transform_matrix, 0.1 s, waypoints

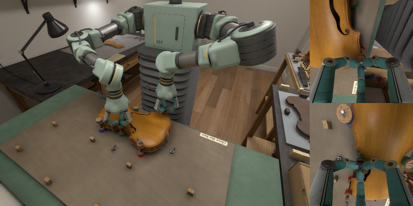R 510 -21 913, 0 -1 -100, -86 51 0, 9, tips 0 -16 131, 10 5 132, -10 3 131. L 342 114 915, 0 0 -100, -77 -64 0, 8, tips 0 12 132, 10 -8 130, -9 -5 132. Base. Camera 850 332 1392, -69 -37 -62, -47 88 0
right matrix: -0.512 -0.859 -0.003 0.510 -0.859 0.512 -0.005 -0.021 0.006 0.000 -1.000 0.913; gripper: 0.009; thumb: 0.000 -0.016 0.131; index: 0.010 0.005 0.132; middle: -0.010 0.003 0.131
left matrix: 0.641 -0.767 0.000 0.342 -0.767 -0.641 0.001 0.114 -0.001 -0.001 -1.000 0.915; gripper: 0.008; thumb: 0.000 0.012 0.132; index: 0.010 -0.008 0.130; middle: -0.009 -0.005 0.132
base: 0.000 0.000 0.000

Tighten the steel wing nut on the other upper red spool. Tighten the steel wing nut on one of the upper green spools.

right matrix: -0.859 -0.512 -0.004 0.511 -0.512 0.859 -0.002 -0.024 0.005 0.000 -1.000 0.916; gripper: 0.000; thumb: 0.000 -0.006 0.123; index: -0.008 -0.005 0.115; middle: 0.007 -0.005 0.116
left matrix: 0.206 -0.978 -0.002 0.342 -0.978 -0.206 -0.002 0.111 0.001 0.003 -1.000 0.917; gripper: 0.000; thumb: -0.001 -0.004 0.118; index: 0.005 0.002 0.126; middle: 0.007 0.009 0.113
base: 0.000 0.000 -0.001
